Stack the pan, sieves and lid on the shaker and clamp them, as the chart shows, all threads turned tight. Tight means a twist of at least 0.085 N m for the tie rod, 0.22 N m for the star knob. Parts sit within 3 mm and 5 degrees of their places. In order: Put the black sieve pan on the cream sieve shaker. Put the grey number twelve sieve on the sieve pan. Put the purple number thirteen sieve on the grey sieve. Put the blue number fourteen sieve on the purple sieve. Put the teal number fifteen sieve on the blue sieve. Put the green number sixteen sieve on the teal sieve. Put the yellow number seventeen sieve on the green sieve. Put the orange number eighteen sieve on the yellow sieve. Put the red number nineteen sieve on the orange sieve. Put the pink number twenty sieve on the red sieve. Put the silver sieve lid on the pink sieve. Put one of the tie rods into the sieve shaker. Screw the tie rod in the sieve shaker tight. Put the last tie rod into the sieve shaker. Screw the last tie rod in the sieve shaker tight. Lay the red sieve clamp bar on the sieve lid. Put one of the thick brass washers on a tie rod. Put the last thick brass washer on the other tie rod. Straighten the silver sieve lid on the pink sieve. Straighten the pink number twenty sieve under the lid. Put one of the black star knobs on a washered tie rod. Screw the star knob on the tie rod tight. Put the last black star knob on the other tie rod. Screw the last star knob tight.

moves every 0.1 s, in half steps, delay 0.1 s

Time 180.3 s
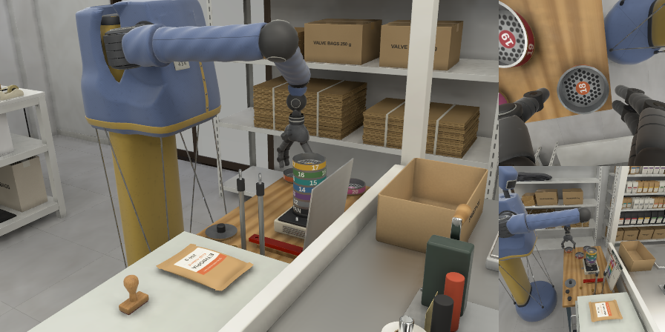C521 R538680727500600500434500575116t500430677i515568678m485568678e515545635

hold
R498508502500498500500
R496522502
R498526502e502518502
R500522502e502512502
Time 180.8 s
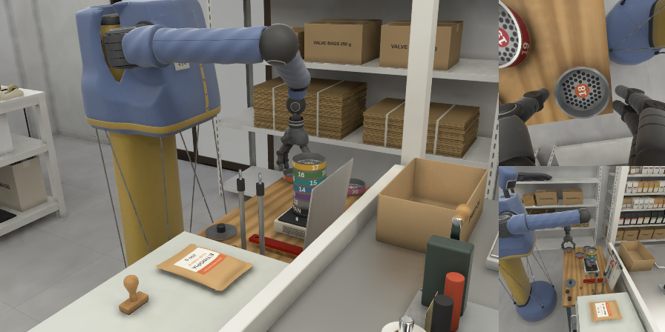C521 R537684727500600500433500574116t500430677i515568678m485568678e515547635

R500512502
hold
hold
R498498502t500508500i500496500m500496500
Rt500515500i500488500m500488500
Ri500488500m500488500
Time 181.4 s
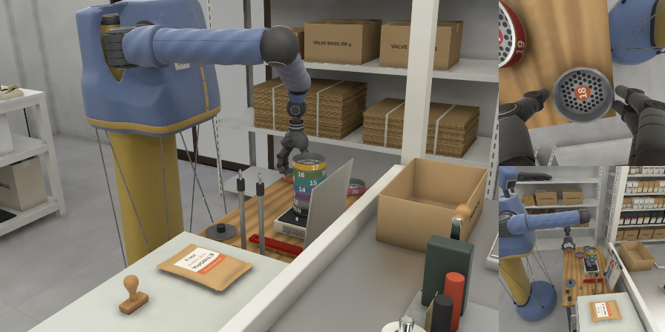C521 R538686727500600500433500574114t500432677i515568678m485568678e515549635

Rt500507500i500489500m500489500
Rt500499500i500497500m500498500
Rt500512500i500488500m500489500
Rt500527498i500479499m500480499
Rt500531497i500477499m500478499
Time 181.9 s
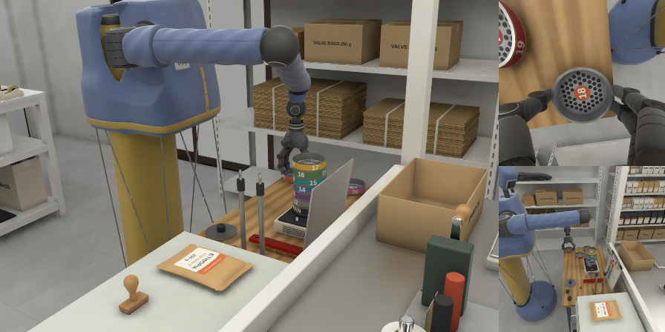C521 R537686727500600500433500574097t500439677i515559678m485559678e515549635

Rt500535495i500472497m500473497
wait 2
Rt500533495
hold
R498496504t500531496i500473498m500475498
R498482502
R500462500
R502436490
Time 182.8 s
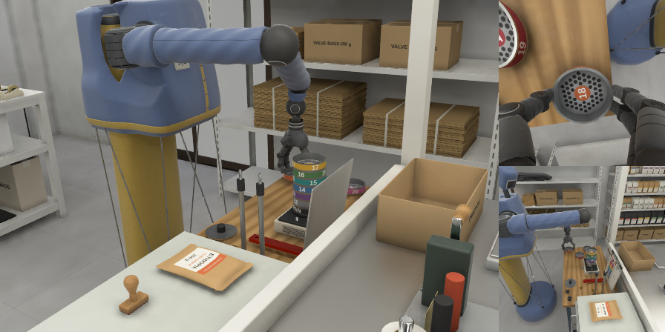C521 R537684727500600500433500574094t500441677i515558678m485557678e515548635

R504420476
R506418450e466436450
R510424422e452436432
R510428410500502502500e444442426
R510432408e442448430
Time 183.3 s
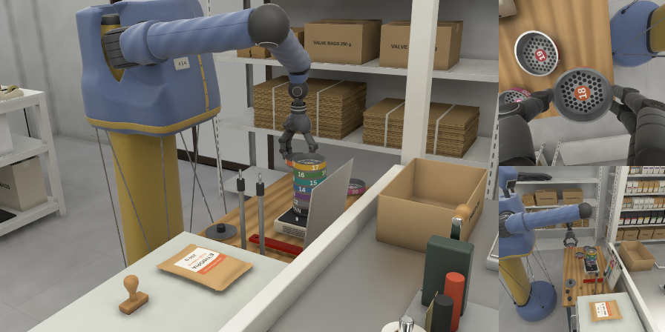C521 R539664713501600500433500574094t500441677i515558678m485557678e508533624

R512432410e440448434
R512430410e436452434
R512430410e434452438
R512432410e434452444
R512430408498502500500e434454450
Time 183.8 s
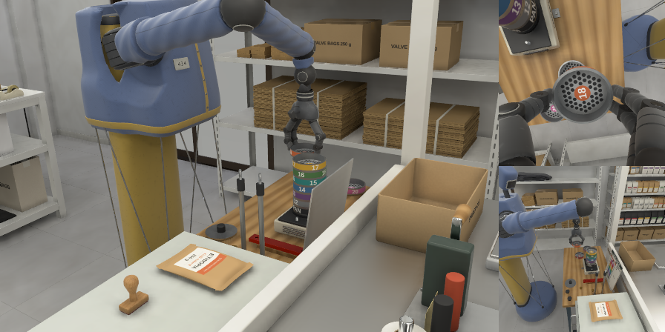C521 R542646688500600500434500575094t500441677i515558678m485557678e490518606

R510432410e436458456
R512430412e436460458
R512432410e438462464
R512436406e438464466
R512444406e444476468
